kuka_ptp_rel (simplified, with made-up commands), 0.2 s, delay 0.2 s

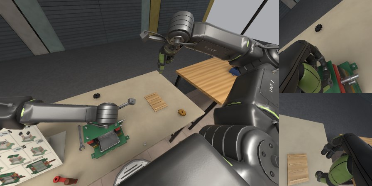R joints 118 71 -91 125 -106 103 -97, 414 -335 1156, 1 1 -100, 82 -57 1, 38, tips 15 21 124, 23 74 125, 6 73 125, -10 40 66, -21 39 59. L joints 95 9 -107 119 -126 91 -60, 387 -27 955, 0 0 -100, -100 -10 0, 1, tips 18 -34 106, 18 -58 109, 6 -44 65, -10 -41 58, -21 -40 52. Torso joints 454. Base. Head -28 47. Camera 93 -40 1423, 60 -32 -73, -47 -88 0

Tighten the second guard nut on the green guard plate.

R: PTP_REL {A1 -0.01, A2 0.06, A3 -0.01, A4 -0.03, A5 -0.02, A6 -0.05, A7 -0.07}
R: GRIP(37.8)
L: PTP_REL {A1 1.09, A2 4.79, A3 -1.52, A4 1.48, A5 -2.47, A6 -11.17, A7 -12.48}
L: GRIP(0.2)
